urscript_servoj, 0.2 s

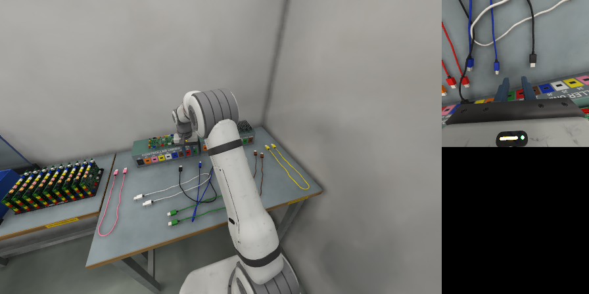R joints -10 36 87 0 57 19, 651 102 84, 1 0 -100, 16 99 0, 27. Torso joints 402. Base. Camera 5 125 644, 74 -23 -64, -30 -96 0
servoj([-0.1732, 0.6251, 1.5151, -0.0063, 0.9887, 0.3334])
rq_move(193)
set_torso([0.402])
set_base([0.000, 0.000, 0.0000])

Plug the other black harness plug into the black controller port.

servoj([-0.2464, 0.6245, 1.5151, 0.0038, 1.0050, 0.4407])
set_base([0.000, 0.000, -0.0001])
